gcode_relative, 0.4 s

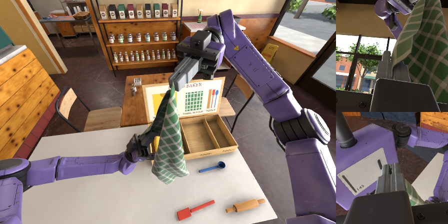R 362 -18 649, -78 58 -25, 59 80 0, 3. L 412 55 406, 23 -60 77, -94 -35 0, 6. Base. Head 0 46. Camera 131 0 798, 70 0 -72, 0 -100 0

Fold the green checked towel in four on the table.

T1 G91 G1 X0.0 Y0.0 Z0.0 A0.0 B0.0 C0.0 S5.0
T2 G91 G1 X-16.3 Y-5.6 Z1.7 A0.0 B0.0 C0.0 S0.4
